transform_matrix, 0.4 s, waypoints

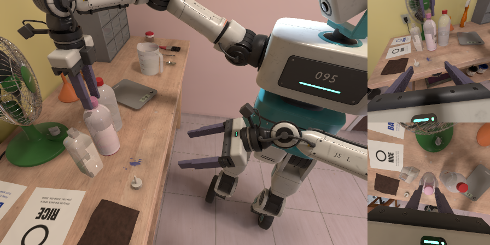R 408 -583 230, 0 0 -100, -93 -36 0, 42. L 376 -276 142, 18 -84 -51, -98 -20 0, 105. Camera 708 -153 601, -65 -28 -71, -43 90 4
right matrix: 0.358 -0.934 0.003 0.408 -0.934 -0.358 0.002 -0.583 -0.001 -0.003 -1.000 0.230; gripper: 0.042
left matrix: 0.103 -0.979 0.177 0.376 -0.495 -0.205 -0.844 -0.276 0.863 0.000 -0.506 0.142; gripper: 0.105

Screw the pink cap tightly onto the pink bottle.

right matrix: 0.809 -0.588 0.002 0.408 -0.588 -0.809 0.004 -0.583 0.000 -0.004 -1.000 0.230; gripper: 0.026
